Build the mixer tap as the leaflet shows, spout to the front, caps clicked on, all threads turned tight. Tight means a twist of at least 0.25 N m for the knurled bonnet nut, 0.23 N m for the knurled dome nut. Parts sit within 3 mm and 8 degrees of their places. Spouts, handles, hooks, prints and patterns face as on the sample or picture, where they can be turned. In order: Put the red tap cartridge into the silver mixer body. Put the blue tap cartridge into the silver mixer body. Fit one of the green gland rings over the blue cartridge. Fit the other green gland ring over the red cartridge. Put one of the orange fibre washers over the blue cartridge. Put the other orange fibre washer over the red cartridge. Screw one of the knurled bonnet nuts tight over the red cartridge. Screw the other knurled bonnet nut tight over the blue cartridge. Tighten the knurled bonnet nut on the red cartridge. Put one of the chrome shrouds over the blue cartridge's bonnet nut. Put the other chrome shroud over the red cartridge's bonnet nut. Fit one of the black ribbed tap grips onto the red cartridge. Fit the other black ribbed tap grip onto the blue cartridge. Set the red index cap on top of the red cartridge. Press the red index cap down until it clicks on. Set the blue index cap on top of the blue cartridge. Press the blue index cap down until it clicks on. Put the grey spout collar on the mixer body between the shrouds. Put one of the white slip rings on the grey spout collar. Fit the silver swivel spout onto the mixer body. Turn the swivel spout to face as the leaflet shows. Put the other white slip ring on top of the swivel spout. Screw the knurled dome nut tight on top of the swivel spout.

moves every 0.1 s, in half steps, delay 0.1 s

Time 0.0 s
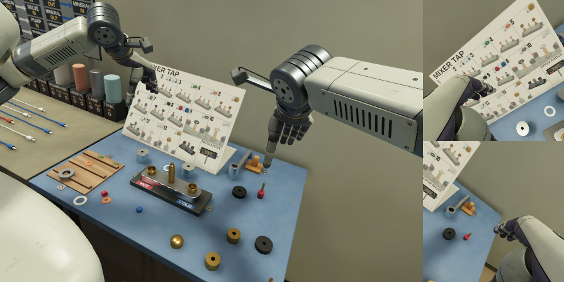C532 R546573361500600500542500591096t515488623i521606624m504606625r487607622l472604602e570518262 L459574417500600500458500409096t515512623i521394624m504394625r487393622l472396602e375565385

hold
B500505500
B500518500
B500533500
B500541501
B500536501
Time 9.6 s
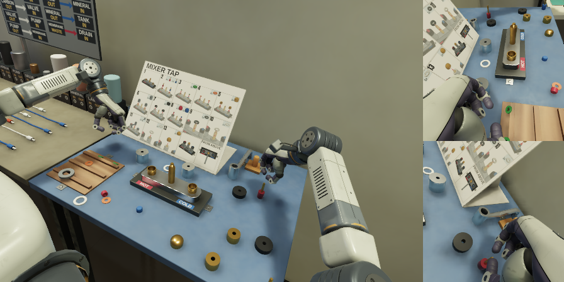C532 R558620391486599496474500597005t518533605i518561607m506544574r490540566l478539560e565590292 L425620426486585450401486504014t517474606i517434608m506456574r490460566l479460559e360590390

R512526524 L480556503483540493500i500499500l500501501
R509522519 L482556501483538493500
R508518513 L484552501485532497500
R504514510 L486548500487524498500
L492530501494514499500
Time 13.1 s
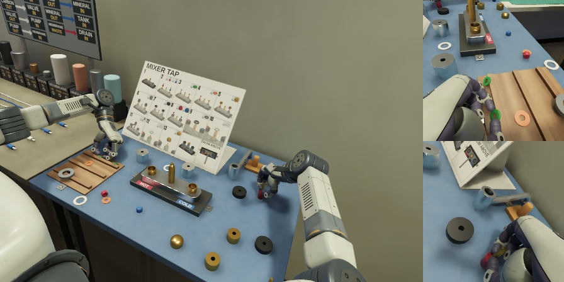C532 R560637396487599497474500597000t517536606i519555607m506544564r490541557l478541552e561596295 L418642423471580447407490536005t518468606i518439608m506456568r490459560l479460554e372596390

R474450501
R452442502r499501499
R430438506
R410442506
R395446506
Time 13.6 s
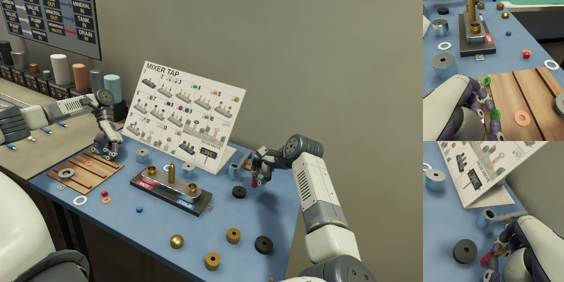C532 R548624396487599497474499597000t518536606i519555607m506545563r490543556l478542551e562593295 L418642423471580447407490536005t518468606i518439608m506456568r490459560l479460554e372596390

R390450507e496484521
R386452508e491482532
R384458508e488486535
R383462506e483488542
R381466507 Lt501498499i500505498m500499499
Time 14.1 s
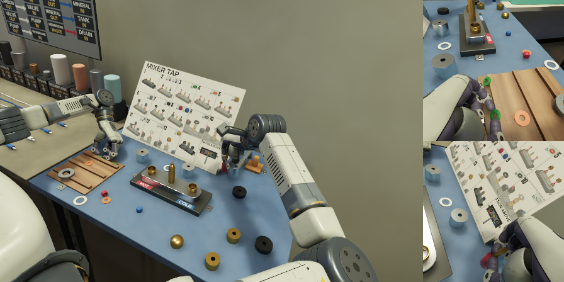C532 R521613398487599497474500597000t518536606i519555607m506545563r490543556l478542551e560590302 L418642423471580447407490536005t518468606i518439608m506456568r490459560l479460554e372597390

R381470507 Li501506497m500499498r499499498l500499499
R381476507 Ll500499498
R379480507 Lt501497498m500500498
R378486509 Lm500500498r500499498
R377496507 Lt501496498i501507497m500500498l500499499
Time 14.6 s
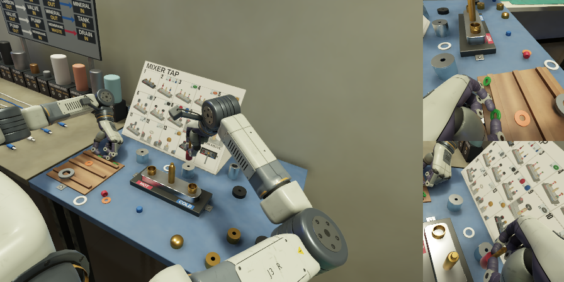C532 R492608399487599497474500597000t518536606i519555607m506545563r490543556l478542551e552588315 L418642423471580447407490536006t518468606i518439608m506456565r490458558l478459552e372597390

R383510506 Lt500496498r500499498l500499499
R394530506 Lm500499499
R419544504e463516531 Lt500495498i501508496l500500499
R452550502
R480540501
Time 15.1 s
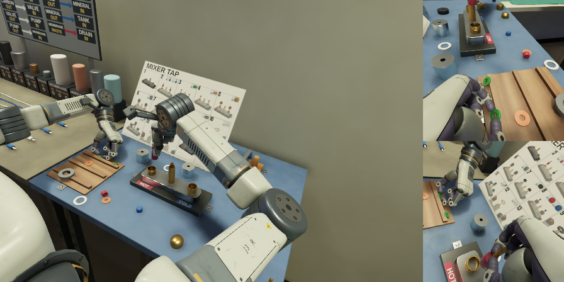C532 R470615400487599497474500597000t518536606i519555607m506545563r490543556l478542551e542591325 L418642423471580447407490536006t518468607i518440608m506455563r490457556l478458551e372596390

R494524499
hold
hold
hold
R500512502502500502500
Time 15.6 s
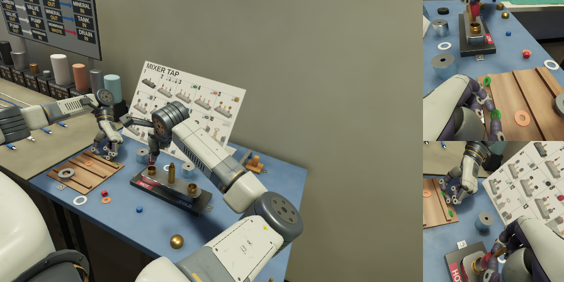C532 R469618400487599497474500597000t518536606i519555607m506545563r490543556l478542551e541593325 L418642423471580447407490536006t518468607i518440608m506455563r490457556l478458551e372596390

R500524502504500501500
R498530500504500501500
R498526500
R498524500502500500500
R500524502
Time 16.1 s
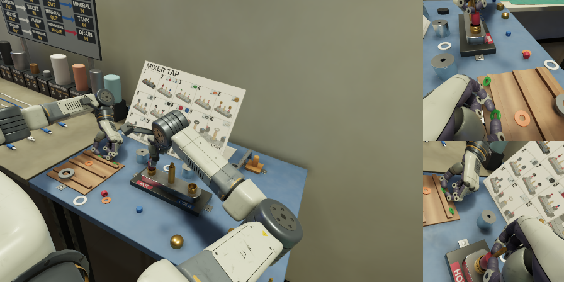C532 R468624401486599499474497597000t518536606i519555607m506545563r490543556l478542551e541597323 L418642423471580447407490536006t518468607i518440608m506455563r490457556l478458551e372596390

R502524500
R500528498
R500530498
R500530500
R500524500
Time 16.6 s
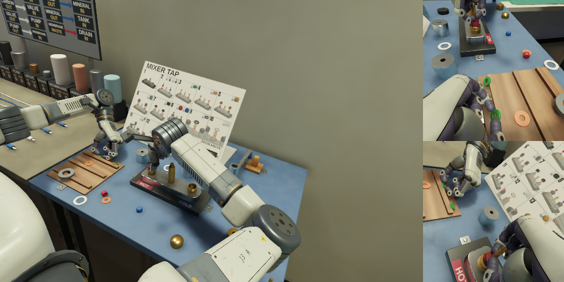C532 R469628401486599500474496596000t518537605i519555607m506545563r490543556l478542551e541599322 L418642423471580447407490536006t518468607i518440608m506455563r490457556l478458551e372596390

Rt500505498m500500499r500501500
hold
hold
R500506498t500503500i501497499
R500500498t500500501i500499500m500500501r500499500
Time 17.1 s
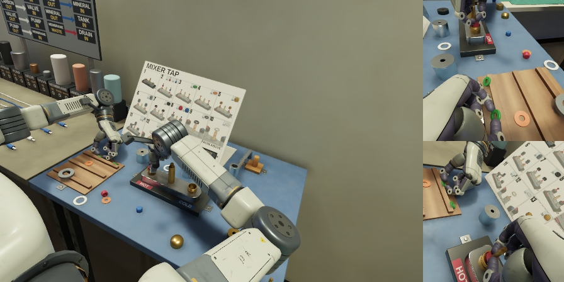C532 R469629401486599500474496596000t518536605i519555607m506545562r490543556l478542551e541600322 L418642423471580447407490536006t518468607i518440608m506455563r490457556l478458551e372596391

Rt500498500i500502500
R500498500t500495500i499504500
R500488500
R500470500t500498500
R500444500i500503500m500499504r500499502l500499501
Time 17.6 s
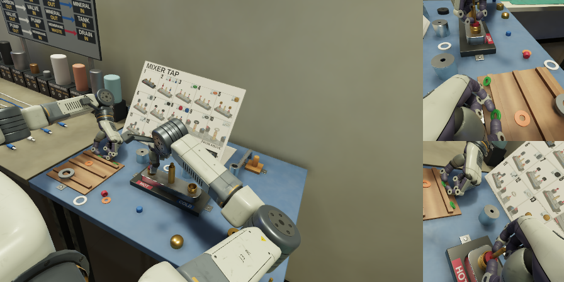C532 R469626401486599500474497597005t518532605i518559607m506545563r490542556l478542551e541598322 L418642423471580447407490536006t518468607i518440608m506455563r490457556l478458551e372596390

R503426495t500500501m500499507r500498506l501498505
R527430471i500503501m500498507r500499505l500499504
R553446444m500500506l501498504e555472456
R576470424m500500504r500500502l501498503
R583486416r500500502l501499503
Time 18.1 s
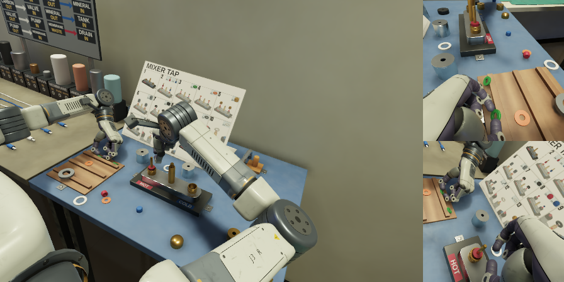C532 R477612392486599500474496597006t518532606i518562608m506543572r490541562l479539556e550592316 L418642423471580447407490536006t518468607i518440608m506455563r490457556l478458551e372596391

R584498414m500500502r500500502
R583502415498500500500r500500502
R584508414r500500502l500500501
R584510414496500501500r500500502l500500501
R583512416
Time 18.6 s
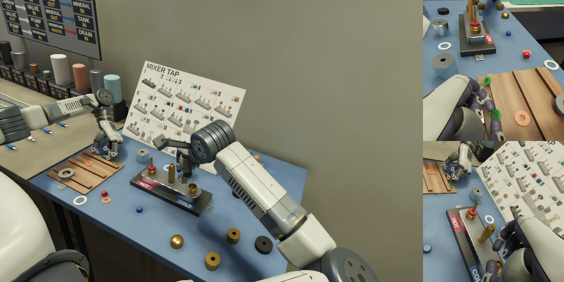C532 R498613372486599500474497597006t518532606i518562608m506543574r490541565l479539559e565592290 L418642423471580447407490536006t518468607i518440608m506455563r490457556l478458551e372597390

R583512416e536476370
R583514416e527466365
R584514414498500498500
R583516415
R583516415
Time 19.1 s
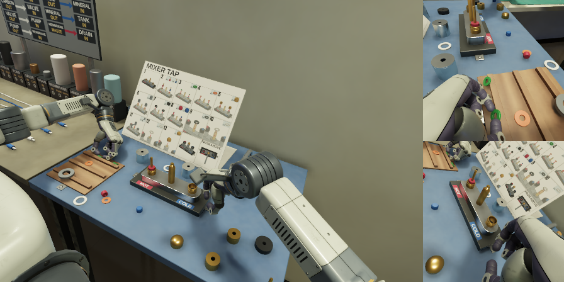C532 R518616351487599498474498597006t518532606i518562608m506543574r490541566l478539559e571584258 L418642423471580447407490536006t518468607i518440608m506455563r490457556l478458551e372596390

R583518416498498500500
R583518416
R585520416498500500500
R583520416
R579520419
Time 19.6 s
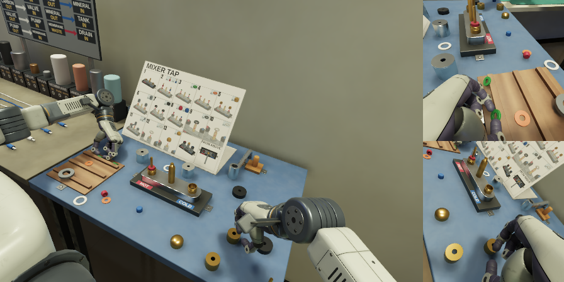C532 R538621331486599497474499597006t518532606i518562608m506543574r490541566l478539559e565567229 L418642423471580447407490536006t518468607i518440608m506455563r490457556l478458551e372596390

R572520426
R557518443
R538516461
R521512478
hold
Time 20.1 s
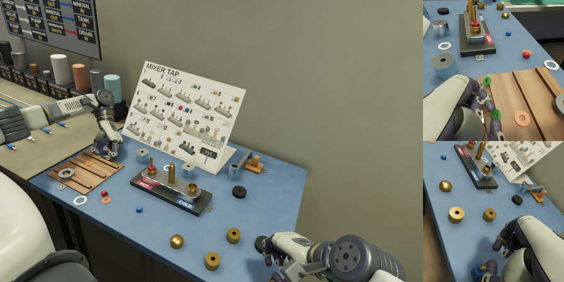C532 R550625319486599497474499597006t518532606i518562608m506543574r490541566l478539559e559557219 L418642423471580447407490536006t518468607i518440608m506455563r490457556l478458551e372596390

hold
hold
R500514502498500498500
R500530502
R500548502
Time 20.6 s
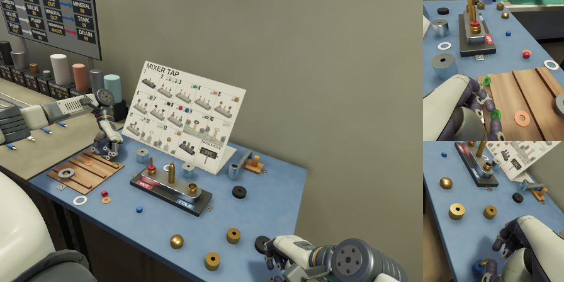C532 R551628318487599496474500597006t518532606i518562608m506543574r490541566l478539559e559558219 L418642423471580447407490536006t518468607i518440608m506455563r490457556l478458551e372596390

R500554500498500500500
R500552500
R500542500t500505500i500495500
R500526500
Ri500495500
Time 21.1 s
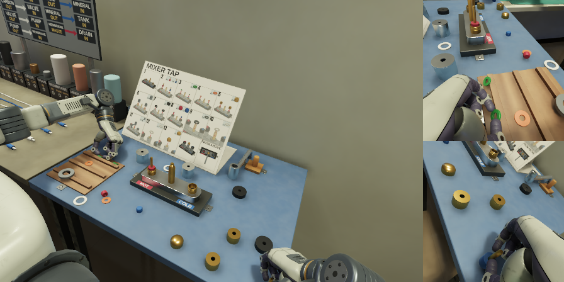C532 R551638319487599495474501597001t518535606i518559608m506543574r490541566l478539559e561561222 L418642423471580447407490536006t518468607i518440608m506455563r490457556l478458551e372596390

R500502500i501495500
Ri501495500
Rt500497500i500499499
Rt500501498i500498497m500500498r500500499l500501499
Rt501504497i501496497m500500497r500500497l501500497
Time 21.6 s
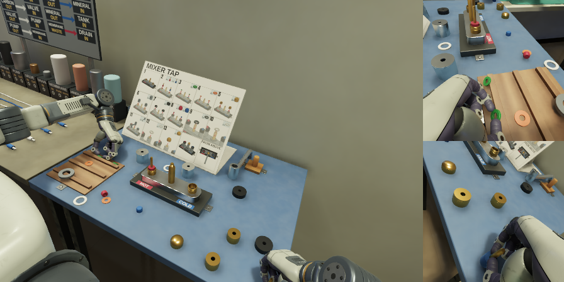C532 R551639319487599495474501597000t518535606i519556608m506543574r490541565l478539559e561561222 L418642423471580447407490536006t518468607i518440608m506455563r490457556l478458551e372596390

Rm500500497l501501497
Rt501505498i501495498m500500497r500500497
R498492500t500505498m500500497r500500497l501501498
R498476502i500495498m500500497l500500498
R490464514m500500497r500500497l500500498
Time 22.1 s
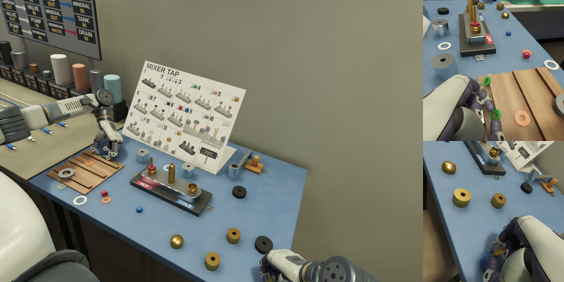C532 R551637319487599495474501597000t518536605i519555607m507543569r490541561l479540555e561560222 L418642423471580447407490536006t518468607i518440608m506455563r490457556l478458551e372596390

R477460532t501506498m500500497l500500498
R459464556m500500497r500501497l500501498
R446466576
R437468590i501494497m500500497r500501498l500501498
R432468597502500500500
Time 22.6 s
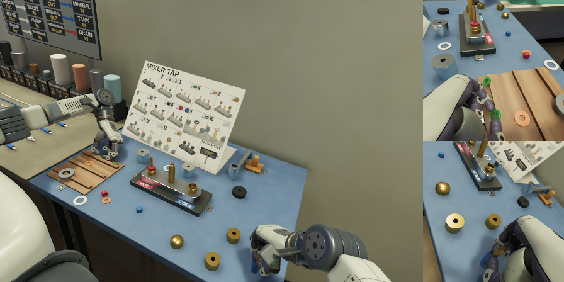C532 R541628332487599495474501597000t518537606i519555608m507544565r490541557l478541552e566570231 L418642423471580447407490536006t518468607i518440608m506455563r490457556l478458551e372596390

R428472600e529576611
R428474600m500501499r499501499l500501499e523566620
R427474602
R427476602
R427478602
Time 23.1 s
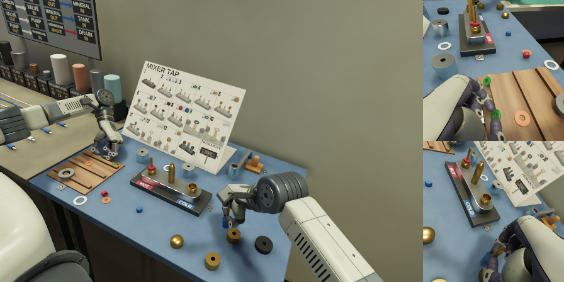C532 R523622357487599496474501597000t518537606i519555608m507544563r490542556l478542551e571586261 L418642423471580447407490536006t518468607i518440608m506455563r490457556l478458551e372597391

R427480602
R428480598502500500500 Lt499495498
R431482595
R443488581
R456496562
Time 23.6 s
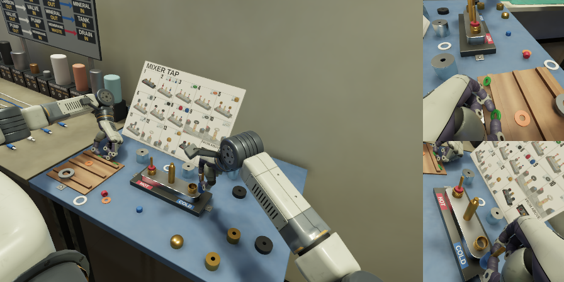C532 R507618380487599496474500597000t518537606i519555608m507544563r489542556l478542551e564592292 L418642423471580447407490536006t518468607i518440608m506455563r490457556l478458551e372597390

R474500537
R487500517
hold
hold
hold
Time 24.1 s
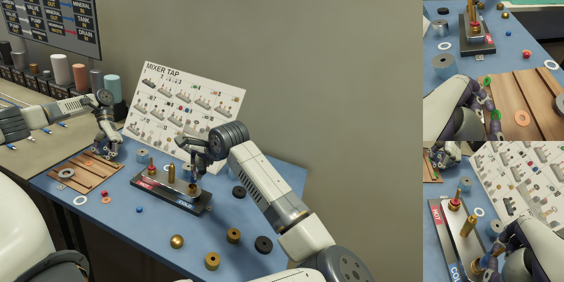C532 R503618385487599496474500597000t518537606i519555608m507544563r489542556l478542551e561593297 L418642423471580447407490536006t517468607i518440608m506455563r490457556l478458551e372597391

R500514500502500502500
R500528500505500503500
R500534500505500503500
R500528500e502508487
R500524500
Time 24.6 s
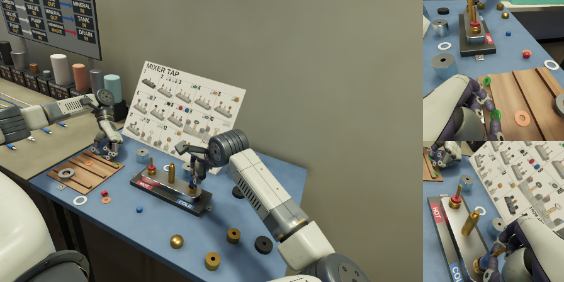C532 R503623385485599499474497597000t518537606i519555608m507544563r489542556l478542551e562596295 L418642423471580447407490536006t517468607i518440608m506455563r490457556l478458551e372596390

R500522500
R500524500
R500528500500500500500
R502534498
R502534498
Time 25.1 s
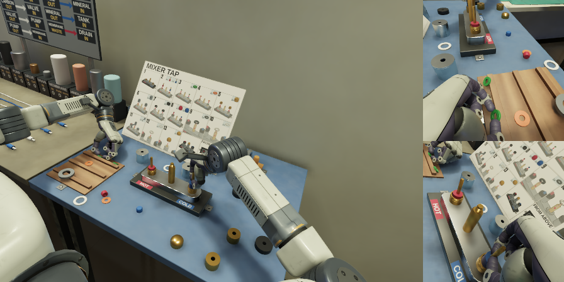C532 R503627385485599500474496596000t518537605i519555608m507544563r489542556l478542551e561597294 L418642423471580447407490536006t517468607i518440608m506455563r490457556l478458551e372596391

R500528498
hold
hold
R500508500t500504499i501496498 L500488500
R500502498t500501500i500498500 L502472500
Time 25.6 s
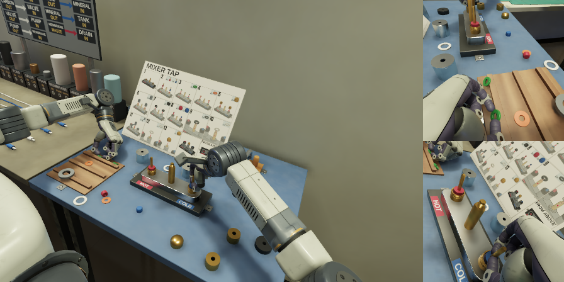C532 R503629385485599500474496596000t518536605i519555607m507544563r489542556l478542551e561598293 L418642423471580447407490536006t517468607i518440608m506455563r490457556l478458551e372596391

R500500500t500499500i500501500 L515454493502496500500
R500498500t500497500i499503500 L532444486506490499500t501496497i501505497
R500488500t500495500i499505500 L554440474512484498500t501498498i501503498m500501501r500500501l501500501
R500470498 L569440468518480497500m500501502r500501502l501501502e465488496
R500442498t500499500i500504500m500499503r500499502l500499502 L586442457520476497500t500498498e471490497
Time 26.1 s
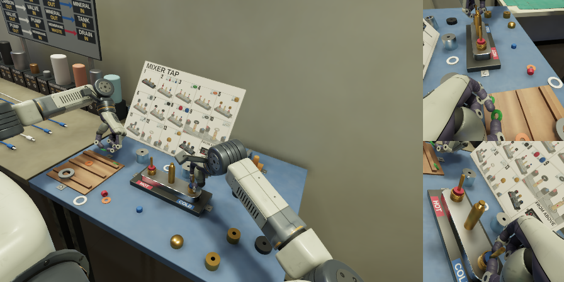C532 R503626385485599499474497597005t518532605i518559607m507544563r489542556l478542551e561597294 L427630419476584450404489527006t518468607i518440608m506455564r490457557l478458552e366594390

R505426493500502500500t499496501i499507500m500499507r500499504l500499503 L593444453522474496500m500500502e482490499
R523424468499512496500t499492502i499510500m500499509r501497505l501498506 L599450450522472496500t500497498i501505498m500500501e494492501
R542436436498524490500r500499506l501499503 L601452452522472496500i501506497m500500499r500500499l500500499
R557456411498530486500t499496500m500500505 L603456450520472497500t500496497r500499499
R564468402497532484500t500499500r500501503l500500502 L604458447522472496500t500495497m500500498r500499498l500499499
